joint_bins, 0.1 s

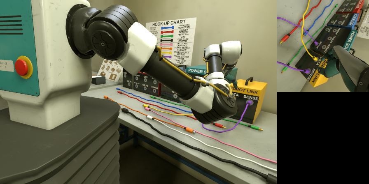R joints 31 48 94 40 -78 -69, 557 -550 201, 38 -67 -64, 64 69 -34, 13, tips 15 28 124, 15 67 125, 6 43 74, -10 40 66, -21 40 59. Torso joints 319. Base. Camera -317 -371 377, 91 32 -28, 34 -94 3

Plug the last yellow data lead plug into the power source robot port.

127 128 130 128 128 132 33 128 128 128 128 128 128 128 128 128 128 128 128 128 128 128 128 128 128 128
